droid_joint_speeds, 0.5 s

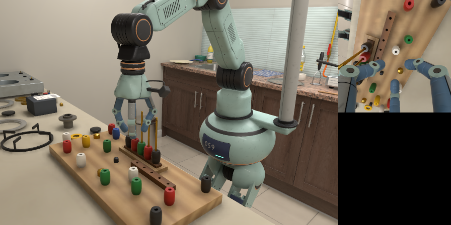R joints -9 27 81 -1 66 19, 538 87 187, -2 0 -100, 99 -17 -2, 41, tips 0 -28 146, 25 15 146, -24 15 146. Torso joints 279. Base. Camera 908 625 450, -64 -70 -31, -74 67 4

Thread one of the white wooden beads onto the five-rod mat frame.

[0.01, 0.21, 0.15, -0.01, -0.37, 0.02, 0.71, 0.000, 0.000, 0.000, 0.000, 0.000, 0.000, 0.000, 0.000, 0.000, 0.000, 0.000, 0.000, 0.000]
